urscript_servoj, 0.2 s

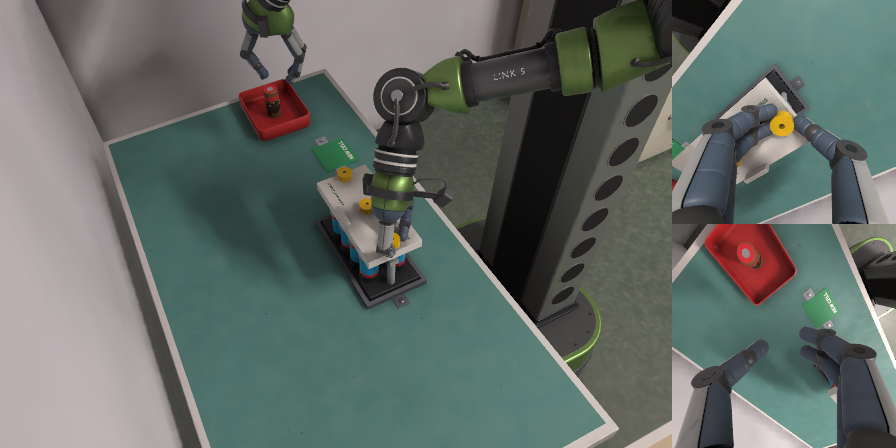R joints 7 -22 104 -22 -47 -145, 368 -287 901, 0 0 -100, -85 53 0, 34, tips 0 -26 145, 12 25 147, -12 25 147. L joints -34 -13 85 -41 -71 -86, 345 120 831, -2 0 -100, 70 72 -2, 17, tips 0 18 146, 12 -16 146, -12 -17 147. Torso joints 829. Base. Camera 635 618 1557, -24 -60 -76, -90 43 -6
servoj([0.1216, -0.3821, 1.8136, -0.3858, -0.8202, -2.5265]) # right
rq_move(187) # right
set_thumb([0.000, -0.026, 0.145]) # right
set_index([0.012, 0.025, 0.147]) # right
set_middle([-0.012, 0.025, 0.147]) # right
servoj([-0.6013, -0.2250, 1.4834, -0.7204, -1.2363, -1.5068]) # left
rq_move(220) # left
set_thumb([0.000, 0.018, 0.146]) # left
set_index([0.012, -0.016, 0.146]) # left
set_middle([-0.012, -0.017, 0.147]) # left
set_torso([0.829])
set_base([0.000, 0.000, 0.0000])

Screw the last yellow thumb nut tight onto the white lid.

servoj([0.1253, -0.3800, 1.8112, -0.3822, -0.8189, -2.5315]) # right
set_thumb([0.000, -0.026, 0.146]) # right
servoj([-0.5261, -0.3187, 1.5568, -0.6251, -0.7672, -2.0966]) # left
rq_move(252) # left
set_thumb([0.000, 0.006, 0.141]) # left
set_index([0.012, -0.009, 0.144]) # left
set_middle([-0.012, -0.010, 0.144]) # left
set_base([0.000, 0.000, 0.0005])
